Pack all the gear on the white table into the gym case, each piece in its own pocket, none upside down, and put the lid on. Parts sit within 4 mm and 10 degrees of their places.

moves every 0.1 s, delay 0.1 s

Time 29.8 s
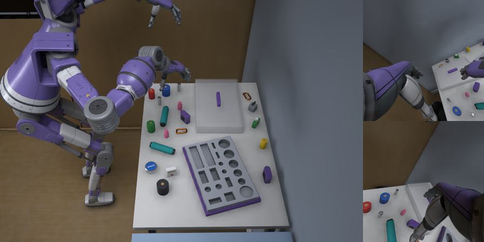C549 R488733506500600500580500561096t515488623i521606624m504606625r487607622e434694425 L480690547500600500402500478096t515512623i521394624m504394625r487393622e440676608

B508479494
B508477493
B509474492
B510472492
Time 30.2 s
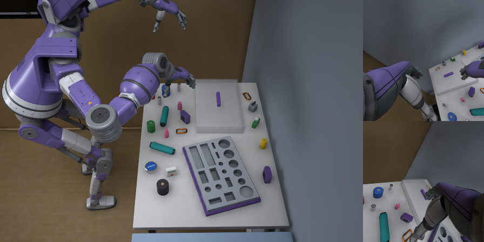C549 R493733496500600500581500559096t515488623i521606624m504606625r487607622e437694416 L485690537500600500402500480096t515512623i521394624m504394625r487393622e447676598

B511469491
B512468490
B513466489
B513464489
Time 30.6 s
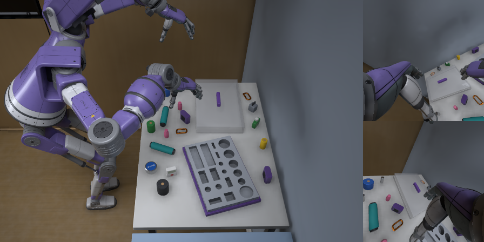C549 R499733480500600500582500557096t515488623i521606624m504606625r487607622e442694401 L493690521500600500401500483096t515512623i521394624m504394625r487393622e456676584

B513464489
B513463489
B514461488
B514461488
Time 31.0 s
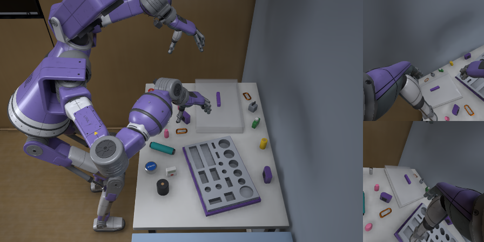C549 R507733461500600500584500554096t515488623i521606624m504606625r487607622e446694384 L502690502500600500401500487096t515512623i521394624m504394625r487393622e467676566

B514461488
B514461488
B514462489
B514463489
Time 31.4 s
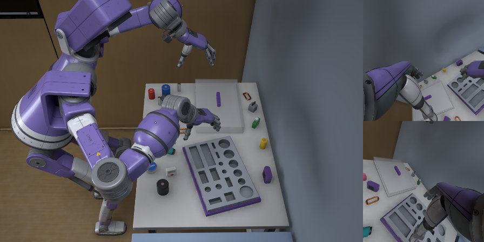C549 R514733439500600500586500551096t515488623i521606624m504606625r487607622e450694365 L510690481500600500400500490096t515512623i521394624m504394625r487393622e478676546

B513463489
B512465489
B512466490
B512469491
